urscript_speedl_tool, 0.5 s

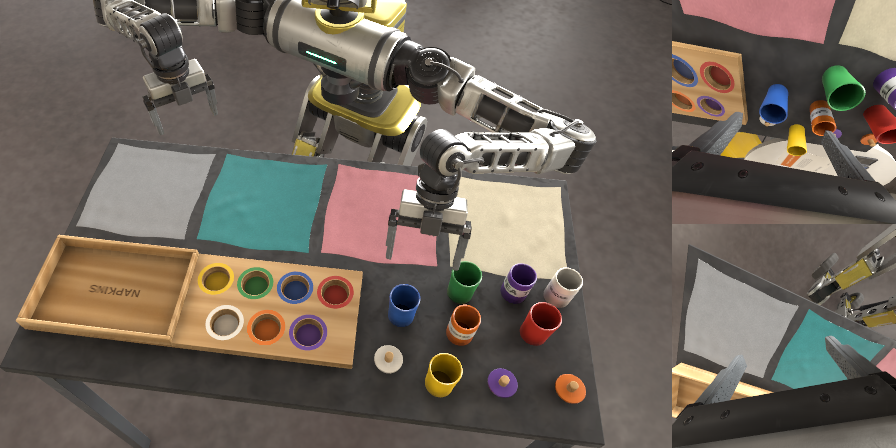R -320 831 844, 0 100 0, 87 0 49, 110. L 157 846 508, -7 93 -37, 98 0 -19, 110. Base. Camera 1003, 0 82 57, 100 0 0

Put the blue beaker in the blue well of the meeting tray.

speedl(in_tool([0.000, 0.000, 0.000, 0.00, 0.00, 0.00]), a=5) # right
rq_move(0) # right
speedl(in_tool([-0.021, -0.030, 0.109, 0.01, 0.00, 0.03]), a=5) # left
rq_move(69) # left
set_base([0.000, 0.000, 0.000])
